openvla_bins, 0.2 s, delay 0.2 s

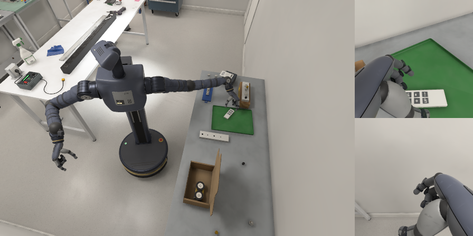R -640 269 1129, 56 70 44, -48 71 -52, 47, tips 15 4 124, 15 89 126, 6 43 75, -10 40 66, -21 39 60. L 443 -84 1555, -23 90 37, -92 -33 23, 49, tips 15 -3 125, 15 -90 126, 6 -43 74, -10 -41 66, -22 -39 59. Base. Camera 2126, 1 -59 -81

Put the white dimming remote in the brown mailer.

128 128 128 128 128 128 125 128 128 128 128 128 128 128 128 128 128 128 128 128 128 128 126 139 136 128 128 128 109 128 126 128 128 130 128 128 128 128 128 128 128 128 128 128 128 128 128
